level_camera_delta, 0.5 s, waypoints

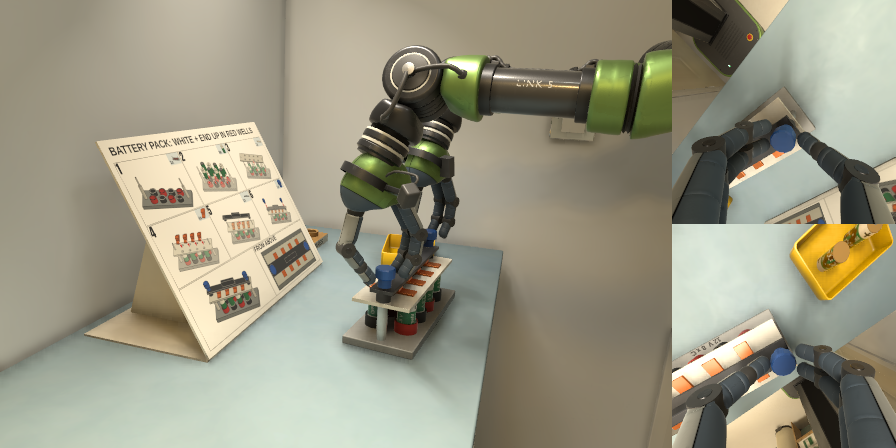R 165 235 874, 13 98 13, 71 -19 68, 28, tips 0 -24 145, 12 21 147, -12 21 147. L 73 234 677, 17 98 7, -91 18 -36, 29, tips 0 23 146, 12 -22 147, -12 -22 147. Base. Camera 348, 1 25 97, 100 -4 0

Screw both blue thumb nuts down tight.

R500499500499353499502t500500501i500501500m500503500 L501500499498353500502t500501500i500499500m500499499 B500500500
